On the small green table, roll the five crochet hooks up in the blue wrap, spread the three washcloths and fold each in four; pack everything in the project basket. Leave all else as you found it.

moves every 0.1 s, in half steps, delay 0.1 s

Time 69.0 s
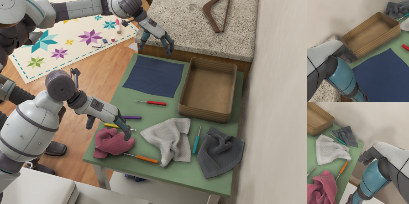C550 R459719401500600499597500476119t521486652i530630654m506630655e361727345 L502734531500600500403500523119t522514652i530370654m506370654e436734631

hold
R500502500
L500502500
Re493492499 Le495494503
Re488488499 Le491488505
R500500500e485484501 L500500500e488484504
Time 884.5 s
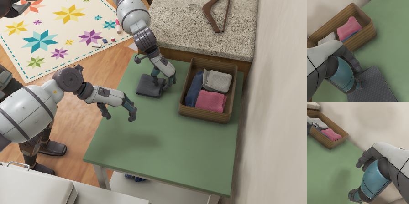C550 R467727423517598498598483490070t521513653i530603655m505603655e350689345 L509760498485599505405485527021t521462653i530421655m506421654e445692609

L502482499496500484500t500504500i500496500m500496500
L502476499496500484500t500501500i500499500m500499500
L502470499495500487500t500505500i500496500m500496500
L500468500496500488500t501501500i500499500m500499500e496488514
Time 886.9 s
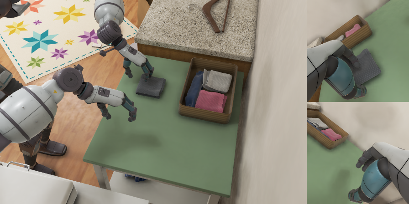C550 R467727423517598498598483490070t521513653i530603655m505603655e350689345 L481754506507600498404507526057t521481653i530403655m506403655e433693629

L501524497t500501500i500499500m500499500
L499528498i500499500m500499500
L499528498500502500500
L499520498
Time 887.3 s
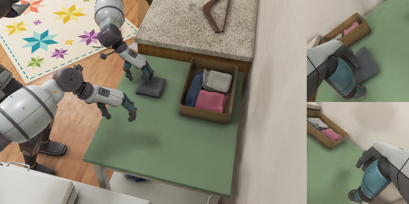C550 R467727423517598498598483490070t521513653i530603655m505603655e350689345 L481759506507600498404507526057t521481653i530403655m506403655e433695628

L499512498
L500506500
L500504500
hold
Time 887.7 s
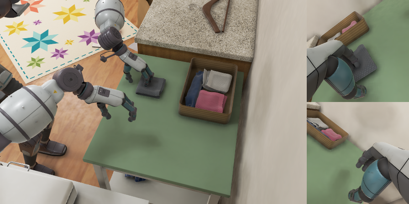C550 R466727423517598498598483490070t521513653i530603655m505603655e350689345 L481762505507600498404507527058t521481653i530403655m506403655e433697628

hold
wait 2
L498502501500498500500
hold
L500504500
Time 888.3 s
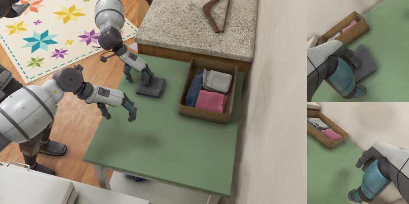C550 R466727423517598498598483490070t521513653i530603655m505603655e350689345 L481762505507600498404507526058t521481653i530403655m506403655e433697628

hold
L500504500
hold
hold
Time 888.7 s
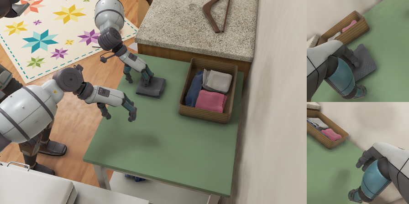C550 R466727423517598498598483490070t521513653i530603655m505603655e350689345 L481763505507600498404507526058t521481653i530403655m506403655e433697627

L496502500i499501500m500501500
L490502503
L482502505
L474502507
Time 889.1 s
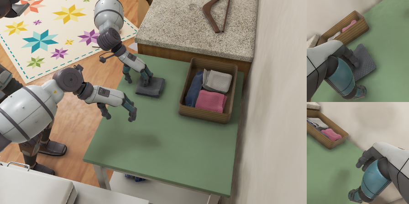C550 R467727423517598498598483490070t521513653i530603655m505603655e350689345 L480763506507600498404507526058t521481653i529403655m506403655e432698628

L466504509501502502500
L462504509
L457504509498502501500i501501499
L458504511498502501500m499501499
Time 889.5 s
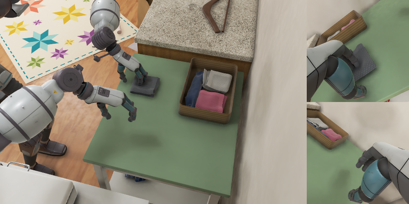C550 R466727423517598498598483490070t521513653i530603655m505603655e350689345 L473763507507600498404507527058t521481653i529403655m506403655e430698630

L458504511501502502500
L460504510501502502500
L459504508501502502500
L458504511501502502500i500500501m500500501
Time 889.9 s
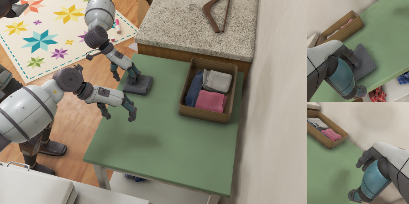C550 R466727423517598498598483490070t521513653i530603655m505603655e350689345 L464763510507600498404508528057t521481653i530403654m505403654e427700634

L458504511m501500501
L460504510501502502500
L464506508i500502500
L468506508m500502500
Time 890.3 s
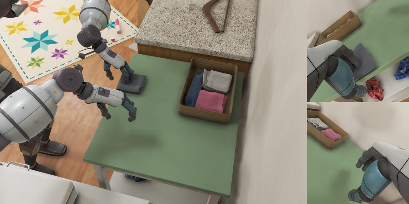C550 R466727423517598498598483490070t521513653i530603655m505603655e350689345 L456763512508600498405508530059t521481653i530402655m506402655e424701636

L476506506
L484504504
Li500503500
hold
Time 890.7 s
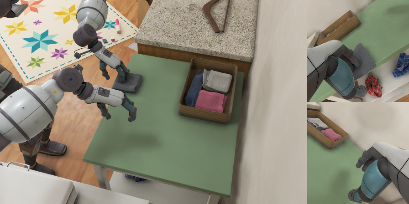C550 R466727423517598498598483490070t521513653i530603655m505603655e350689345 L452763513508600498405508530058t521481653i530402655m506402655e423702638

Lm500502500
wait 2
L495508503498500496500
L491508505495500491500
L491508505493500483500
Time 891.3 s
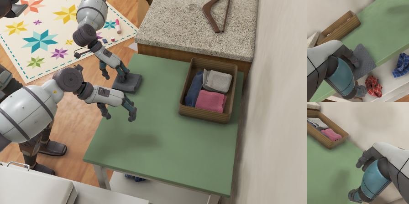C550 R466727423517598498598483490070t521513653i530603655m505603655e350689345 L451764513509600498405509530057t521481653i530404655m506403654e422702638

L494508501491500475500m500501500
L497510499489500472500
L500512500491500471500i499500500e480526509
L502514499491500471500m500499500e480526506
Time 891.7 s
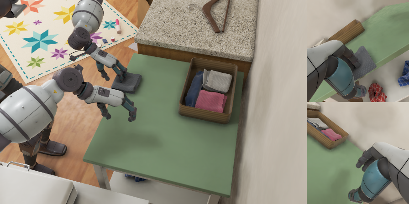C550 R466727423517598498598483490070t521513653i530603655m505603655e350689345 L451765513525596492408526529056t521481653i530405655m506404654e418707641

L504514498488500470500t500499500m500499500e479530507
L504518498488500470500e478534505
L504520500490500469500t500498500i501502500m500502500e479536502
L506516499489500467500t500498500m500501500e479534500
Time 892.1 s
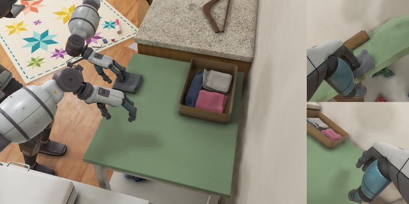C550 R466727423517598498598483490070t521513653i530603655m505603655e350689345 L452767513545588485416547526056t521481653i529404655m506404654e414713642

L505514497490500469500t501492499i500506499m500502499
L505512497492500472500t500498500i500503500m500502500
L505508497493500479500t500496500i500504500m500504500
L505504497495500487500t499497500
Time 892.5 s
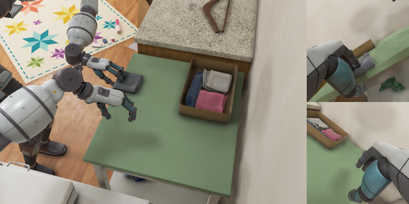C550 R466727423517598498598483490070t521513653i530603655m505603655e350689345 L454769512563575480428566523048t522475653i530408654m506406654e410719642

L505500497i500504500m500504500
L505498497500500500500t500497500i500504500m500504500
L505496497501500506500t500497500i500504500
L506492499504500512500t500497500i500504500m500504500
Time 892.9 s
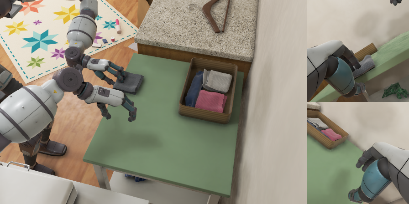C550 R466727423517598498598483490070t521513653i530603655m505603655e350689345 L455768512567571479432571521041t521473653i530412654m506411654e409721641

L506490499507500517500t500497500i500505500m500504501
L506488499508500523500t500497500i500505500m500504501e519470501
L508488498507500526500t500497500i500505500m500504500e521466500
L508488498507502526500t500497500i500505500m500505500e520466499
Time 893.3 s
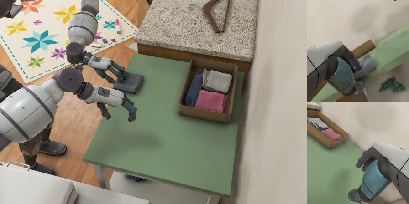C550 R466727423517598498598483490070t521513653i530603655m505603655e350689345 L455767512560577481426563523034t521470653i530416655m506415654e412717641

L508490498509502525500t500497500i500505500m500505500
L510490497506500520500t500496500i500504500m500505500
L509492495506500515500t500496500i500505500m500505500
L507494496t500496500m500505500
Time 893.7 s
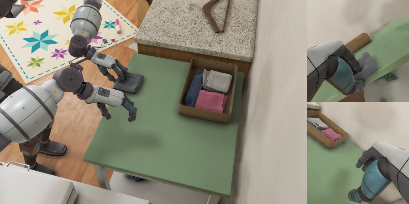C550 R466727423517598498598483490070t521513653i530603655m505603655e350689345 L457765511544588485416547527024t522466653i530422655m506421655e415711641

L506494499t500496500
Lt500496500
Lt500496500
Lt500493498i500507498m500504499
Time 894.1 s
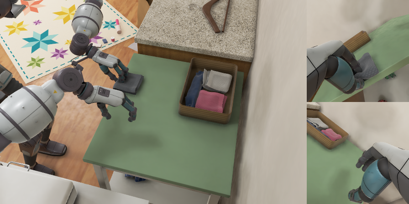C550 R467727423517598498598483490070t521513653i530603655m505603655e350689345 L458764511541590487414543528016t522462653i530425655m506425655e417710641

Lt501485495i500513496m500507497
Lt502478492i500517494m500509496
hold
Li499514495
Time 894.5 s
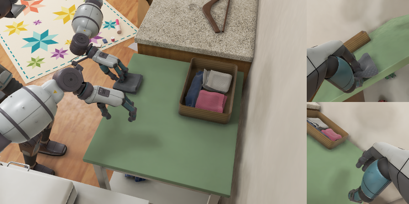C550 R467727423517598498598483490070t521513653i530603655m505603655e350689345 L458764511541590487414543528007t521456652i530429654m506428654e417710641

hold
Lt503482494m501506498
Li499514495
Li499515495
Lt503481494m500506498
hold
Li499515494m500507497
L500500500t503480493i499516494
L502494499
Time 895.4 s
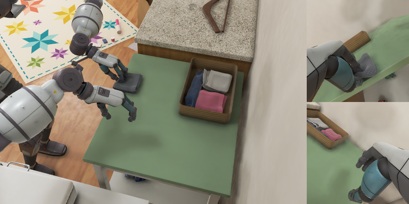C550 R466727423517598498598483490070t521513653i530603655m505603655e350689345 L458764511541590487414543527005t520455652i529430655m506431654e417710641

L502486499499500498500
L504476498498498496500
L508466498497498495500
L513456495497500495500e509482500
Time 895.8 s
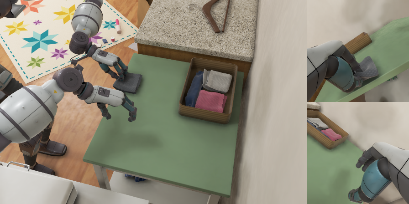C550 R467727423517598498598483490070t521513653i530603655m505603655e350689345 L458760511543589486415545526004t520455652i529430655m506431653e417709641

L518452495499500494500t504480493e511478499
L522450495498500492500e509482495
L526450493498500492500e510484497
L533448489498500492500e514484492
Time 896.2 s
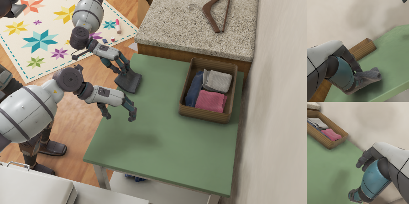C550 R467727423517598498598483490070t521513653i530603655m505603655e350689345 L463750510547587485417549526004t520455652i529430655m506431653e419706641

L540446486497500490500t504480493e517482489
L546446485497500490500e518482486
L552448483496500493500e518482486
L556450482496500493500e520482482
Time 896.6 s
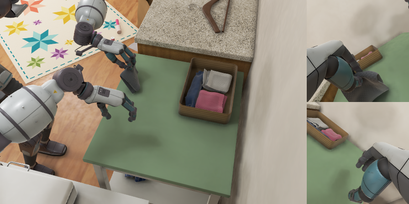C550 R466727423517598498598483490070t521513653i530603655m505603655e350689345 L472738507552584484420555525004t520455652i529430655m506431654e422702639

L558456481497500490500m501507497e520486482
L558460481497500490500e518490483
L559466480497500490500e517492482
L561470479498500492500e519492481
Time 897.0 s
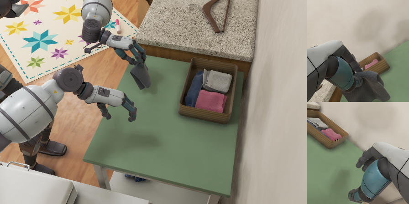C550 R467727423517598498598483490070t521513653i530603655m505603655e350689345 L483730503556581482423559524004t520455652i529430655m506431654e426699635

L563470478498500492500e520494478
L566472476496500493500e521494475
L569474477496500493500e521494475
L571478476498500492500e522498473
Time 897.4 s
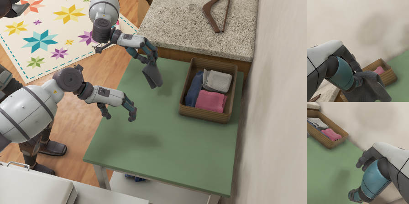C550 R467727423517598498598483490070t521513653i530603655m505603655e350689345 L497723498560577481426563523004t520455652i529430655m506431654e431697630

L573480475498500492500e521500471
L573486475498500492500e520500469
L571490476496500493500e519502467
L571498476496500493500e519506467
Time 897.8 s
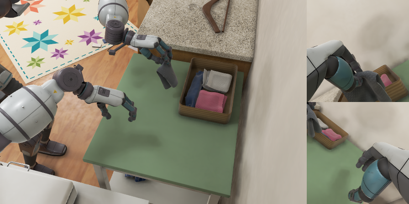C550 R467727423517598498598483490070t521513653i530603655m505603655e350689345 L514719492564574480429567522004t520454652i529430655m506431654e436696624

L571500476498500492500i500517493e519506467
L573502475498500492500e519508463
L573500475496500493500e518508461
L573502475497500495500
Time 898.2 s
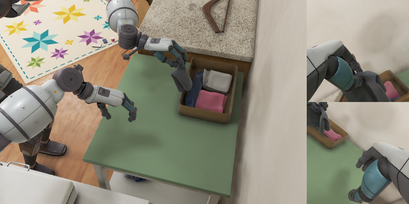C550 R467727423517598498598483490070t521513653i530603655m505603655e350689345 L528719488567571479432570521004t520454652i530430655m506430654e440697616

L573502475499500494500
L573504475499500494500e519508456
L570504474497500495500e518506457
L569504477497500495500e517504455
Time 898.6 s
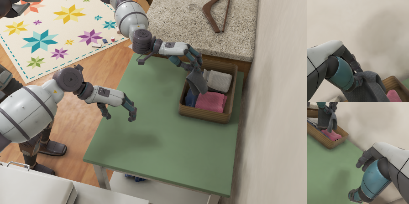C550 R466727423517598498598483490070t521513653i530603655m505603655e350689345 L546719482570568479435573520004t520454652i530430655m506430654e444698606

L566504479499500494500
L559506480499500494500
L558508481497500495500
L557510483e511508458
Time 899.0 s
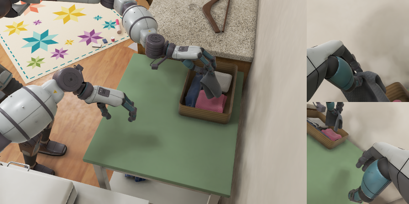C550 R466727423517598498598483490070t521513653i530603655m505603655e350689345 L559719477572566478437575519004t520454652i530430655m506430654e447699597

L554516483498500496500e511506456
L551518482499500494500e508512455
L546520485499500494500
L539520488
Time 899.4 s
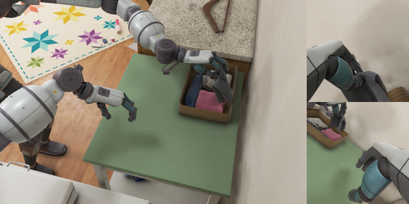C550 R467727423517598498598483490070t521513653i530603655m505603655e350689345 L571722473574564477439577519004t520454652i530430655m506430654e450701587

L529514491498500496500
L520510494
L510506497
hold
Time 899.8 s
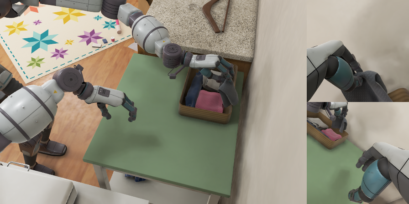C550 R467727423517598498598483490070t521513653i530603655m505603655e350689345 L577725471574563477440578518004t520454652i530430655m506430654e450704581

L501500502
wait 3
L502502499
L504506498
L507512496
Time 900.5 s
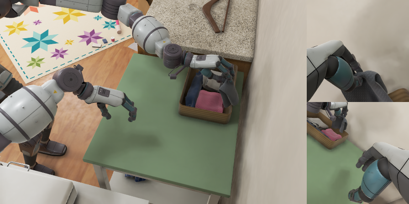C550 R467727423517598498598483490070t521513653i530603655m505603655e350689345 L577725471575562477440578518004t520454652i530430655m506430654e450704580

L508516498
L507520496501500502500e502498490
L504522498502500504500
L499518498502500504500
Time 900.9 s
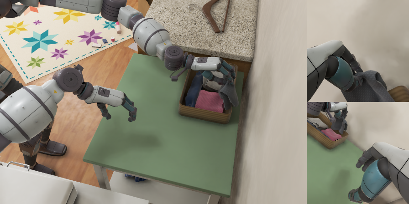C550 R467727423517598498598483490070t521513653i530603655m505603655e350689345 L579728471574563477440578518004t520454652i530430655m506430654e450705578

L494518501503500505500
L486514503504500507500
L479514507502500508500
L476514506502500508500
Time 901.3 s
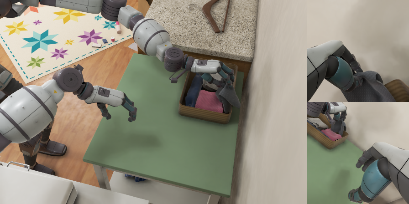C550 R467727423517598498598483490070t521513653i530603655m505603655e350689345 L578733471572566478437575520004t520454652i530430655m506430654e451704578

L479516507503500510500
L480518506503500510500
L480520504503500510500
L481518503503500510500
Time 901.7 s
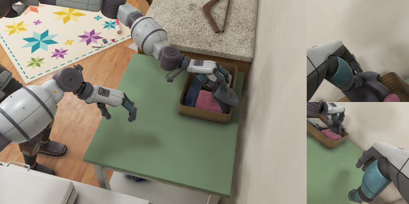C550 R466727423517598498598483490070t521513653i530603655m505603655e350689345 L573736473567571479432570521004t520454652i530430655m506430654e450704582

L486512503504500507500t504480493
L490508503
L495506503502500504500e502492504
L496504502e502490504
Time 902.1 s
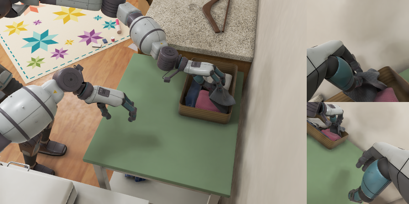C550 R466727423517598498598483490070t521513653i530603655m505603655e350689345 L569739473564575481429567522004t520455652i530430655m506431654e450703584

hold
hold
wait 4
L502494499
L502488499499500503500
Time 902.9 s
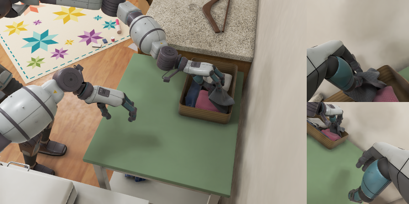C550 R467727423517598498598483490070t521513653i530603655m505603655e350689345 L569740473563575481428566522004t520455652i530430655m506431654e450702584

L504478498500500504500
L504470500501500506500
L504460500502500508500
L502458499503500510500e510454502
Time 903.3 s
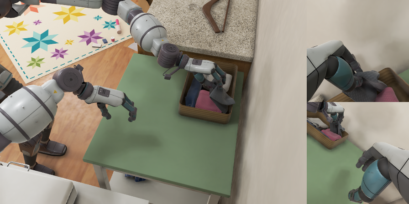C550 R467727423517598498598483490070t521513653i530603655m505603655e350689345 L569736473561577481426564522004t520455652i530430655m506431654e451699584

L500458500504500512500e512448498
L498460501506500515500e512446496
L492462502506500520500e510444497
L486464503508500523500e508442498
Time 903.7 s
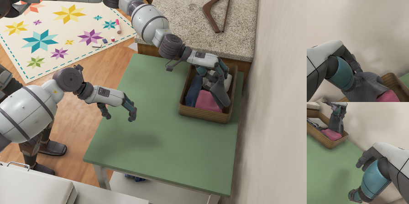C550 R467727423517598498598483490070t521513653i530603655m505603655e350689345 L569728473554582483421557524004t520455652i530431654m506431654e453689584

L480466504507500526500e508442498
L476468506508500528500
L474476507509500529500
L472482506510500531500
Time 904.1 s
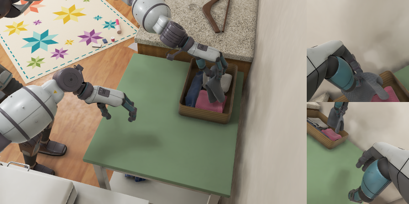C550 R466727423517598498598483490070t521513653i530603655m505603655e350689345 L565721474539591488413541526004t520456652i530431654m506431653e455678584

L469488505510500531500
L466490509511500528500
L463494511511500528500e501472493
L462494509508500528500e501474493
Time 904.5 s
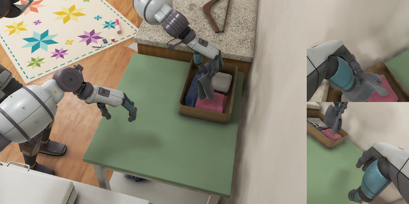C550 R467727423517598498598483490070t521513653i530603655m505603655e350689345 L557719476519598494406520528004t520456653i530432654m506432653e455671582

L464494508507500526500m500506498
L468498508509500525500
L473500505509500525500t504477492
L478504505508500523500m500506498
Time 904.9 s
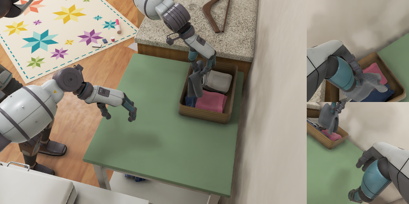C550 R466727423517598498598483490070t521513653i530603655m505603655e350689345 L548718478500600499404500529004t520457653i530433654m506433653e456667580

L482508505506500520500
L487508505506500515500
L490506503504500512500i500514495
L494504501
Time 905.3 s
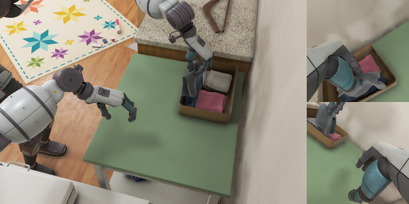C550 R467727423517598498598483490070t521513653i530603655m505603655e350689345 L544720479486599504405486529004t520458653i530433653m506434653e456667577

L497502499502500504500t504475492i499514495
Lm501506498
L500498500i499514494
Lt504474491i499515494m501507497
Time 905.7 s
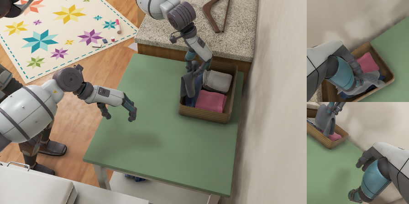C550 R467727423517598498598483490070t521513653i530603655m505603655e350689345 L543720479483598505406482529004t520458654i530434654m506434653e456667575

hold
hold
hold
hold
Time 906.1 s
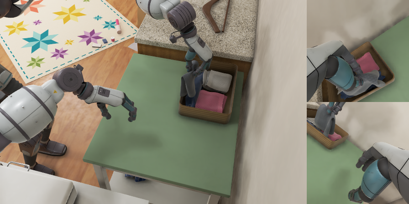C550 R467727423517598498598483490070t521513653i530603655m505603655e350689345 L543720480483598505406482529003t520458654i529434654m507434654e456667576

hold
hold
hold
hold
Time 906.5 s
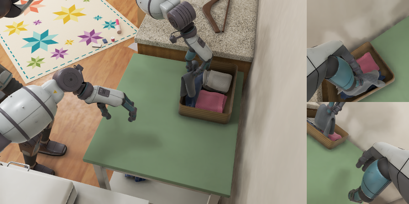C550 R467727423517598498598483490070t521513653i530603655m505603655e350689345 L543720480483598505406482529003t520458654i529434654m507434654e456667576

hold
hold
L496500500
L489500501
